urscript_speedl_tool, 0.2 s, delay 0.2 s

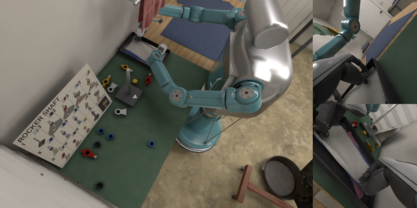R -9 976 939, -16 98 13, -47 4 -88, 0, tips 15 31 124, 21 45 124, 4 45 125. L 143 985 851, 1 89 46, -43 42 -80, 0, tips 17 -53 119, 20 -66 124, 5 -37 120. Base. Camera 1012, 10 90 43, 99 -11 0

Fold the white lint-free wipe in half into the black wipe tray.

speedl(in_tool([0.000, 0.000, 0.000, 0.00, 0.00, 0.00]), a=5) # right
rq_move(252) # right
set_thumb([-0.015, -0.125, 0.055]) # right
set_index([0.009, 0.146, 0.055]) # right
set_middle([-0.007, 0.109, 0.029]) # right
speedl(in_tool([0.000, 0.000, 0.000, 0.00, 0.00, 0.00]), a=5) # left
rq_move(233) # left
set_thumb([-0.015, 0.165, 0.056]) # left
set_index([0.006, -0.065, 0.025]) # left
set_middle([-0.011, -0.123, 0.022]) # left
set_base([0.000, 0.000, 0.00])
